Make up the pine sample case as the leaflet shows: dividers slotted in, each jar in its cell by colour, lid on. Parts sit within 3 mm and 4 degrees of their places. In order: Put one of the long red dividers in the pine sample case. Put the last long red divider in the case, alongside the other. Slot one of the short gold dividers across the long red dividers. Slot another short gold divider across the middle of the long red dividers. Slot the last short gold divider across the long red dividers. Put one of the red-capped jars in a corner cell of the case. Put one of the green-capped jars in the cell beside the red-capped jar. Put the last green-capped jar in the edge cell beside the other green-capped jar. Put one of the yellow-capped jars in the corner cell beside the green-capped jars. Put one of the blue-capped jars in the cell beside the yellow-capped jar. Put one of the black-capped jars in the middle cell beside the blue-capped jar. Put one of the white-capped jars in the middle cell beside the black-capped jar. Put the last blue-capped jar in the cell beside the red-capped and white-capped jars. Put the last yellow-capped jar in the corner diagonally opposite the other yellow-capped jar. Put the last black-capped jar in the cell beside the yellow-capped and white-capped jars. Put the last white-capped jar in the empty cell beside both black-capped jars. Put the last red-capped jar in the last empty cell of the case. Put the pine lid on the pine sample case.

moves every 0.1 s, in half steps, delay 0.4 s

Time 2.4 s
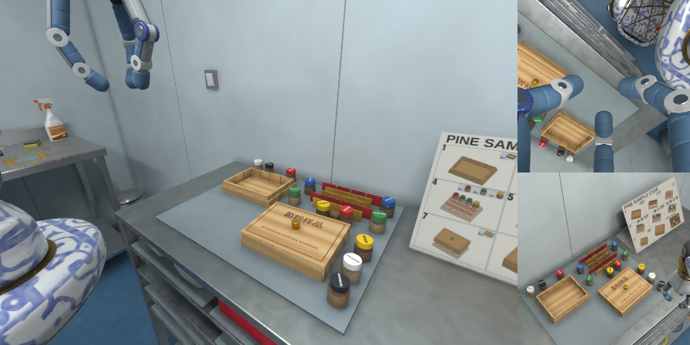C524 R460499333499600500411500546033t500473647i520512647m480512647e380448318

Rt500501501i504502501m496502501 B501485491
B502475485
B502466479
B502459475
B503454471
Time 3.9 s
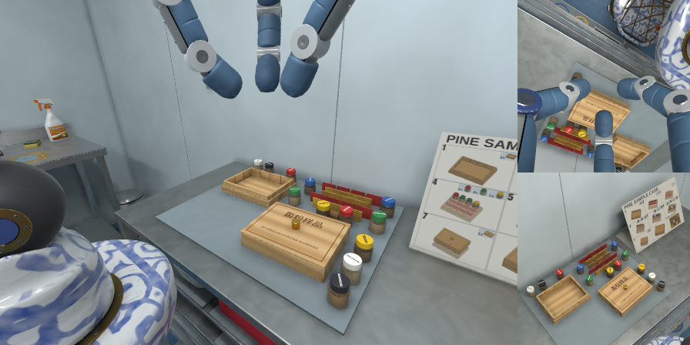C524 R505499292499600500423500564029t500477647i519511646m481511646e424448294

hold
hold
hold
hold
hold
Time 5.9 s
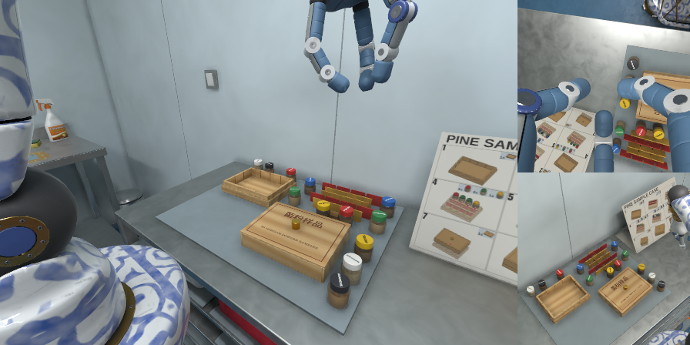C524 R534505337514594470463533587029t500477647i520511646m480511646e452449318

R460602690523534484500e542550577
R441606680529536489500e537554574
R425604667530538493500e532556569
R414598653531538500500e527558562
R407592635529538506500e520558555
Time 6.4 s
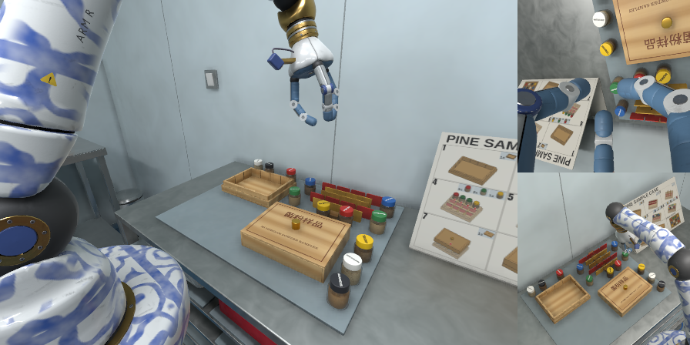C524 R532530389524593473498528596029t500477647i520511646m480511646e467461342

R405584616529540510500e517556548
R408574599524538513500e513552541
R415562582520536514500e510546534
R426550567517534516500e509542528
R437540551513528515500e506534520
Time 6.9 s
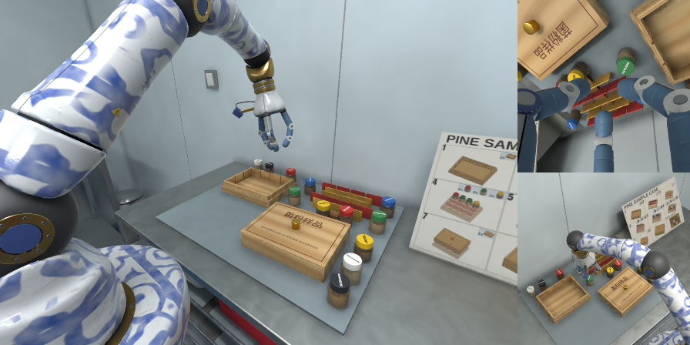C524 R508557429516598488535505593029t500477647i520511646m480511646e473478360

R450530537510522510500e506526513
R465518526507516507500
R481510513505508505500
hold
hold
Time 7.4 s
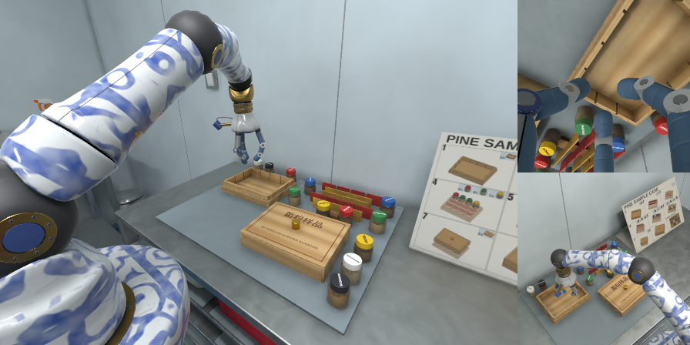C524 R488570446503600498561500579029t500477647i520511646m480511646e475489368

R500500500500500502500
R500500500
R500502498500500500500
R501514492
R500532488
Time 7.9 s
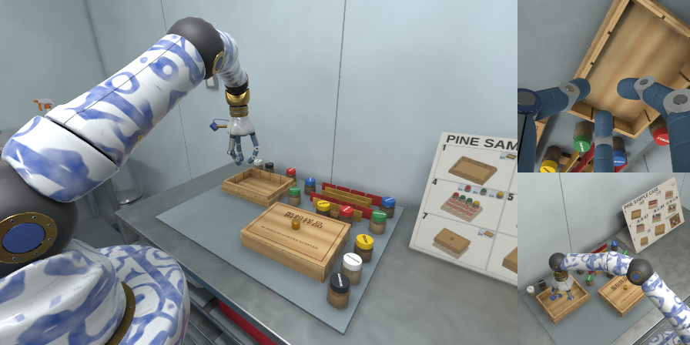C524 R485571448500600500564500577029t500477647i520511646m480511646e475490369

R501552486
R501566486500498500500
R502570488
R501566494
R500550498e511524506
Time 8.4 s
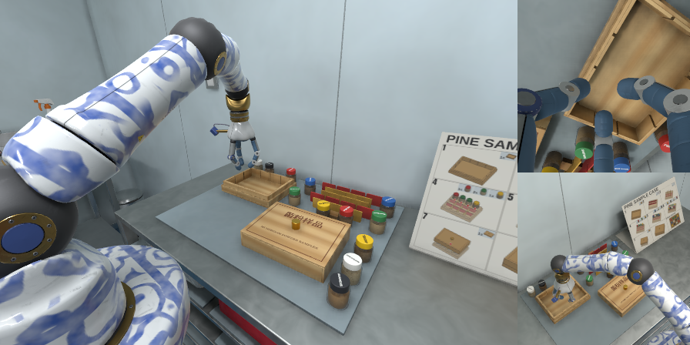C524 R486578446500600500564500577029t500477647i520511646m480511646e476490368

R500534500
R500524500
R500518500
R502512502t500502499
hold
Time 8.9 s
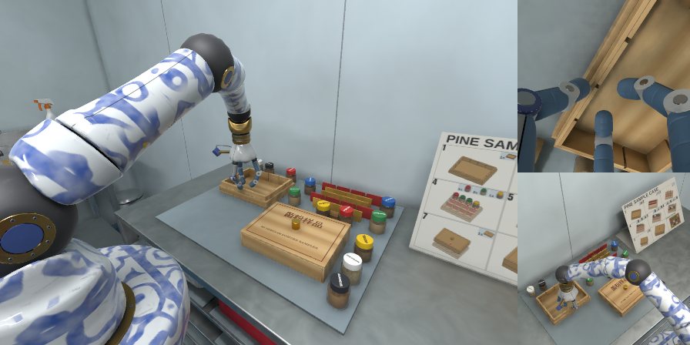C524 R486594444500600500563500578030t500477647i520511646m480511646e479496370

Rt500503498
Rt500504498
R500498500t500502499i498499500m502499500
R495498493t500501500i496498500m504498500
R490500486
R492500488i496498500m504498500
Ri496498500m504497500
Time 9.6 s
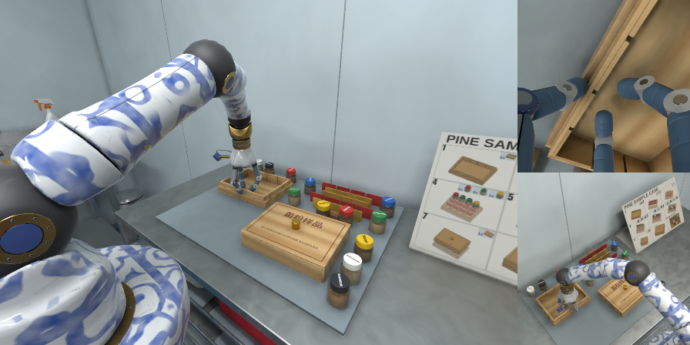C524 R485596444500600500563500578031t500475647i520511646m480511646e479498371

Ri496497500m504497500
Ri496497500m504497500
Ri496497500m504498500
Ri496498500m504498500
Ri495498500m505498500
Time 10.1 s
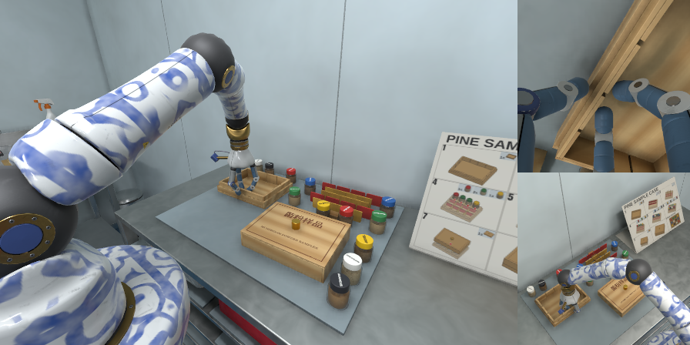C524 R484596442500600500563500578022t500476647i514508647m486508647e479495370

R495498495i495498500m505497500
R490500488i495497500m505497500
R485500481t500502499i498498498m502498498
R482500478t500506498i494495495m506495495
R483500481t500510496i489492491m511492491
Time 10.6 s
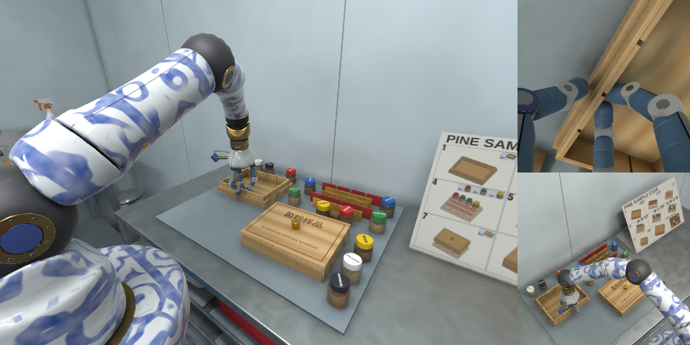C524 R484596442500600500563500578013t500476647i508505647m492505647e479495369

R485498483t500512495i485491489m516491489
R490498488t500496502i499500501m499502501
Rt500498501i499500500m502500500
Rt500504499i492496496m508496496
Rt500511495i486492490m515492490
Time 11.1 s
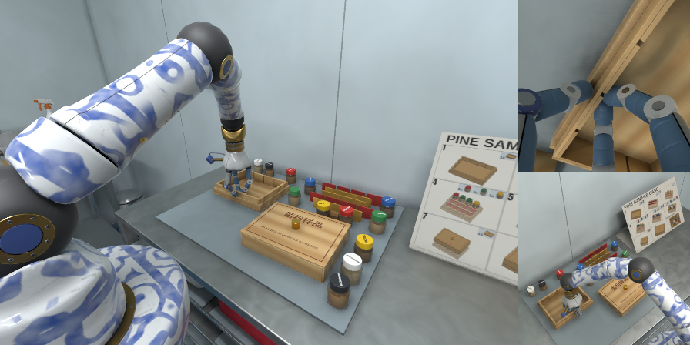C524 R480596437500600500563500578005t500482645i506502645m494502645e478490367

Ri485492489m515492489
Rt500507497i489494492m511495492
Rt500503499i499501497m501501497
Rt500499501i509506501m491506501
Rt500498502i511507502m489507502
